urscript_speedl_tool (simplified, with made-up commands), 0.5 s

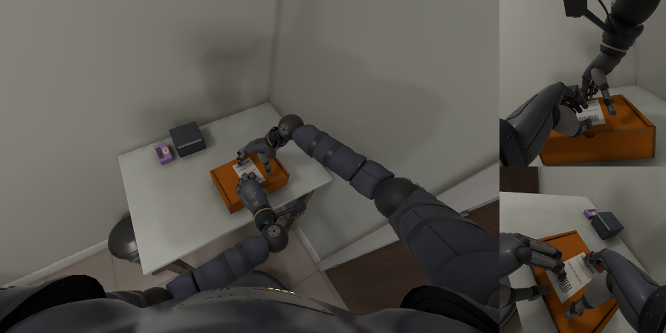R 18 636 404, 1 98 -22, -90 11 43, 96, tips 15 -12 123, 21 106 124, 3 112 124, -13 107 122, -28 102 103. L 22 627 342, 6 70 71, 62 53 -58, 20, tips 15 -29 124, 21 -64 125, 4 -64 125, -13 -65 122, -27 -67 109. Base. Head 2 57. Camera 739, 0 84 54, 100 0 0

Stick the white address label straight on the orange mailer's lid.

right: speedl(in_tool([0.000, 0.000, 0.000, 0.00, 0.00, 0.00]), a=5)
right: rq_move(16)
right: set_thumb([0.000, 0.000, 0.000])
right: set_index([0.000, 0.000, 0.000])
right: set_middle([0.003, -0.027, 0.004])
right: set_ring([0.000, 0.000, 0.000])
right: set_little([0.000, 0.000, 0.000])
left: speedl(in_tool([0.000, 0.000, 0.000, 0.00, 0.00, 0.00]), a=5)
left: rq_move(203)
left: set_thumb([0.000, 0.000, 0.000])
left: set_index([0.000, 0.000, 0.000])
left: set_middle([0.000, 0.000, 0.000])
left: set_ring([0.000, 0.000, 0.000])
left: set_little([0.000, 0.000, 0.000])
set_base([0.000, 0.000, 0.000])
set_head([0.00, 0.00])
